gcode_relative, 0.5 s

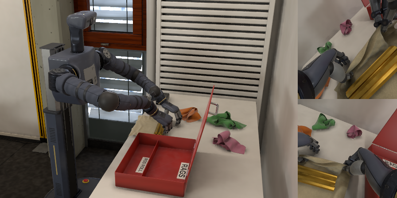R 549 48 863, -2 35 -94, 100 5 -1, 0, tips 15 41 125, 22 50 126, 4 49 126, -12 47 122, -28 49 109. L 544 208 820, 15 -4 -99, -98 12 -15, 32, tips 15 -23 124, 21 -70 125, 4 -71 125, -13 -71 122, -28 -73 109. Base. Camera 1031 -1624 1747, -31 87 -38, 94 33 0

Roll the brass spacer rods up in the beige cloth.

T2 G91 G1 X-3.4 Y24.1 Z0.2 A1.1 B-0.8 C2.4 S32.5
